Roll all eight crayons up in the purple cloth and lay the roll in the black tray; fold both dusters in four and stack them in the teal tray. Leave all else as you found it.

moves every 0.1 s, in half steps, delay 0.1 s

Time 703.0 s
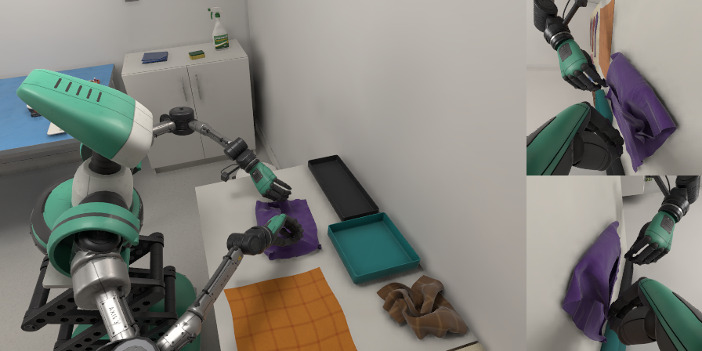C539 R512689409574567507496495600000t513548621i519556626m503553624r488549622l472550609e435654310 L506688456573568507486505599000t514459624i521449626m504450625r488449622l473447609e413658539

L483478469497498512500
L481480469496498509500
L483480469496498509500
L483482469498498510500
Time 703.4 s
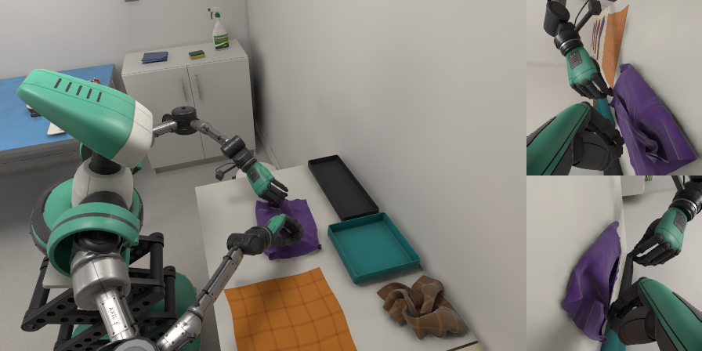C539 R512689409574567507496495600000t513548621i519556626m503553624r488549622l472550609e435654310 L502684449567574506484506598000t514459624i521449626m504450625r488449622l473447609e416657537

L483492469498498508500
L483504469i500502499
L483510469
L481510469
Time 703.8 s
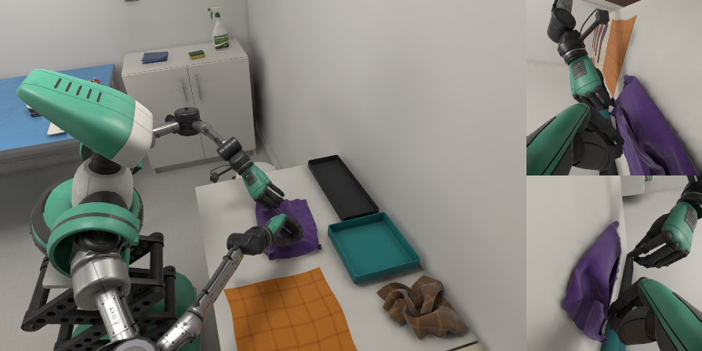C539 R512689409574567507496495600000t513548621i519556626m503553624r488549622l472550609e435654310 L499683443564577506482507598000t514459624i521449626m504450625r488449622l473447609e420656534

L481508469t501497499
L484510472
L494512480
L508514494i499503499
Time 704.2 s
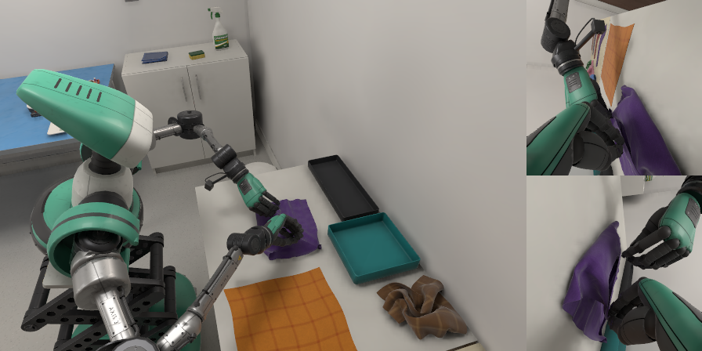C539 R512689409574567507496495600000t513548621i519556626m503553624r488549622l472550609e435654310 L495685437564577506482506598000t514459624i522449625m504450625r488449622l473447609e422658531

L514512501
L514512501
R500500500 L516508502
R502504499 L518506502t501492498i499509497m500504499r500504500l500504500
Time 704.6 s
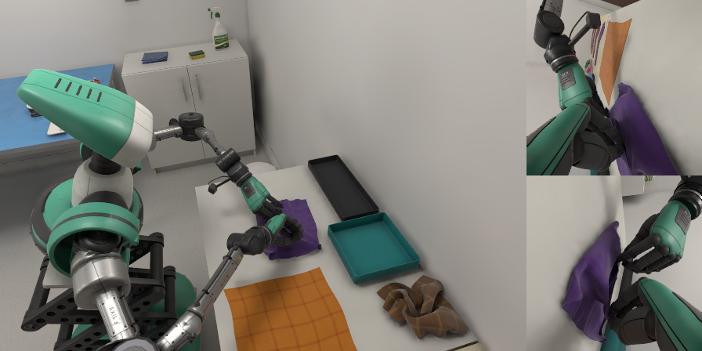C539 R512689409574567507496495600000t513548621i519556626m503553624r488549622l472550609e435654310 L498688436564577506482506598000t514459624i521449625m504450625r488449622l473447609e423660530

L518506502t503482493i499514495m500506498
R502504500 L518506502t504473487i498519492m501509496
R502504500 L518504502
R502504500 L516506502
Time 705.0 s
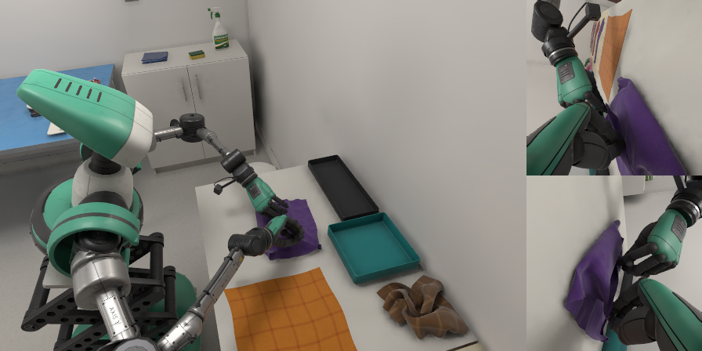C539 R512690409574567507496495600000t513548621i519556626m503553624r488549622l472550609e436655310 L502690437564577506482506598000t514456623i522452625m505452625r488453622l473451610e424660528

R502504500499500504500 L518508502e505496495
R502504500500500508500 L520510501
R500504500500500508500 L520510501
R500506498498500508500 L518510500
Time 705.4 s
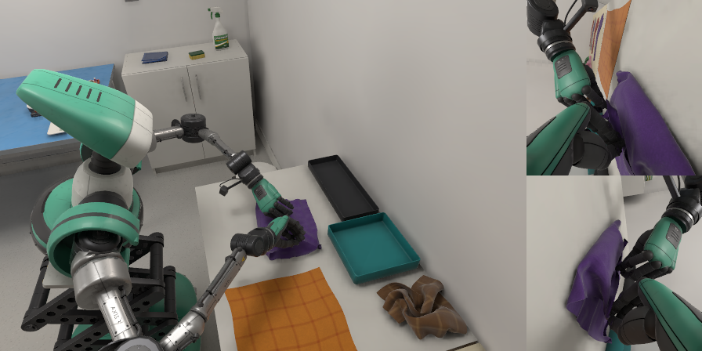C539 R513691409571570507496495600000t513548621i519556626m503553624r488549622l472550609e436655311 L506692437564577506482506598000t514456623i521452625m506451626r488453622l473451609e426660527

R500504500500500508500 L516506502
R502504500500500508500 L512506503
R502504500498500510500 L510504502
R500504500498500510500 L508504500
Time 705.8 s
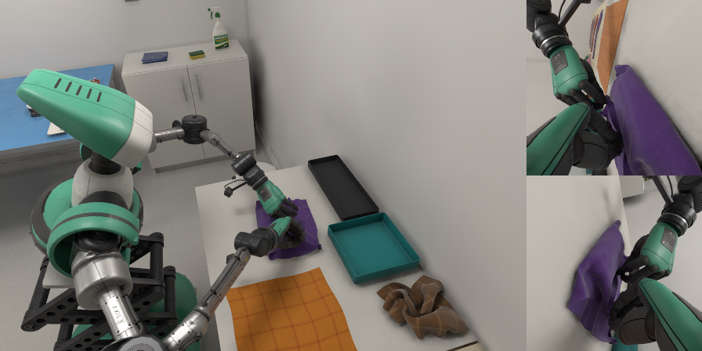C539 R513692409567574506496495600000t513548621i519556626m503553624r488549622l472550609e438655312 L509693437564577506482507598000t514456623i521452625m506451626r488453622l473451609e427661526

R500502500
L500500500
hold
hold
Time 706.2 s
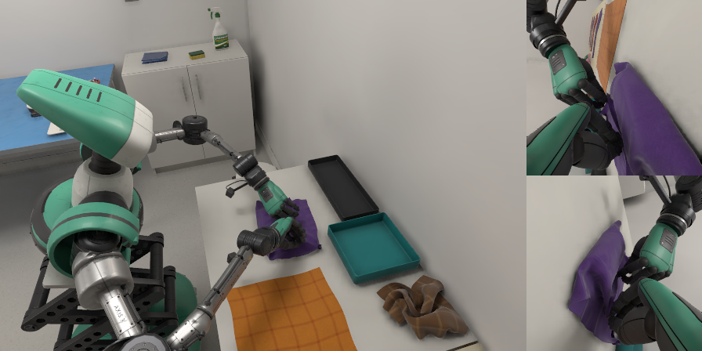C539 R513693409564577506496496600000t513548621i519556626m503553624r488549622l472550609e439656312 L511694437564577506482506598000t514456623i521452625m506451626r488453622l473451609e427661525

hold
hold
hold
hold
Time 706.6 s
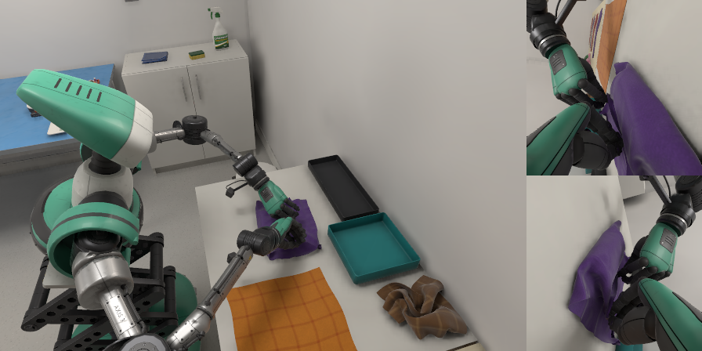C539 R513693409564577506496496600000t513548621i519556626m503553624r488549622l472550609e439656312 L511694437564577506482507598000t514456623i521452625m506451626r488453622l473451609e427661525

hold
hold
hold
hold
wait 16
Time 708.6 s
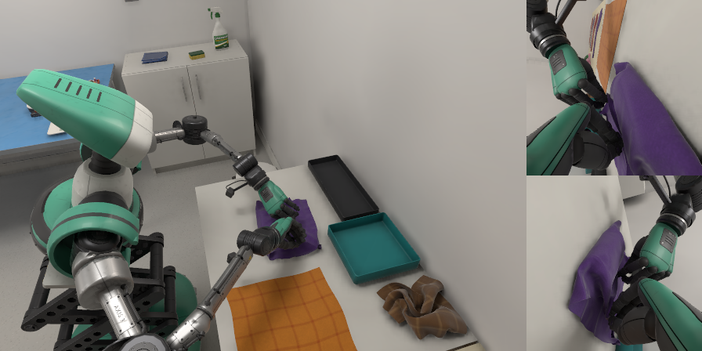C539 R513693409564576506496496600000t513548621i519556626m503553624r488549622l472550609e439656312 L511694437564577506482507598000t514456623i521452625m506451626r488453622l473451609e427661525

hold
R500500500t505515492i501485494m501496498r500501500l500502500 L502498499
Rt503502498i501495497m500503500r499508501l499506500 L505498497
R502502500t502485502i501506499m500510501r500511500l499514501 L505498495
Rt501480503i499511500m500513501r500514500l500516500 L505500495
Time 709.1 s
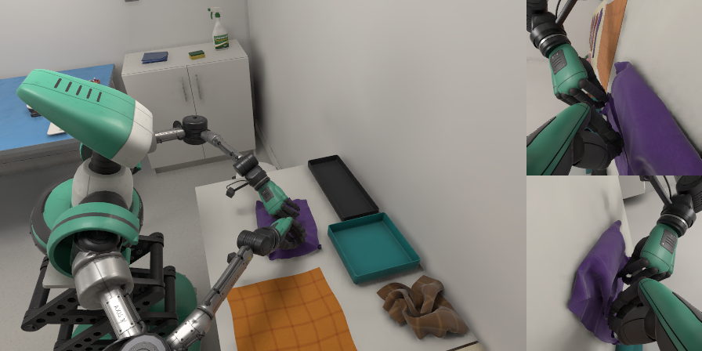C539 R513693409564576506496496600000t514548621i521556626m504552624r488550622l472552609e439656312 L511694437564577506482507598000t514456623i521452625m506451626r488453622l473451609e427661525

Rt501478503i499511500r500511499 L505500497
R502500500t500493501i500502500m500502500r500503500l501502499 L504498499
R506498501t500495500i500503500m500504500r500505500l500504500 L503490503t504484493i498508496m499503497r500496500l499496500
R512496501 L504484509t502501498i500494500m499491500r500489501l499490500
